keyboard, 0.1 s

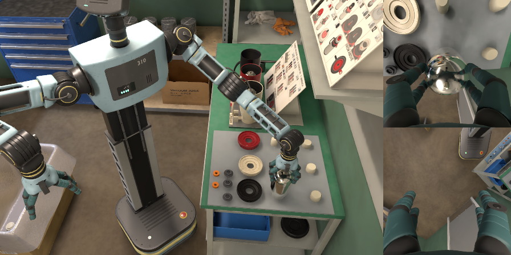R -424 789 492, 0 100 0, 81 0 58, 112, tips 19 -66 131, 19 66 131, -19 66 131, -19 -66 131. L 332 1131 786, 2 100 -2, 98 -2 -18, 70, tips 19 42 131, 19 -45 131, -19 -43 132, -19 42 131. Base. Camera 1284, -3 72 69, 100 4 0

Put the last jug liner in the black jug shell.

L> r10 x15
